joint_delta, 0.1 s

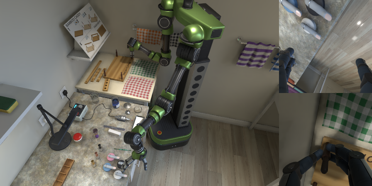R joints 32 -11 126 -43 -90 -124, 319 -476 71, -2 -15 -99, 12 98 -15, 5, tips 0 -12 144, 12 10 146, -12 10 146. L joints 41 34 68 -28 -104 -40, 532 686 73, 33 34 -88, -94 6 -33, 126, tips 0 75 145, 12 -74 147, -12 -74 147. Torso joints 606. Base. Camera 603 1122 1219, -15 -67 -73, -98 22 0

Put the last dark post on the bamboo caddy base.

R500497494500506505495t500508497i500491496m500492497 B500500500
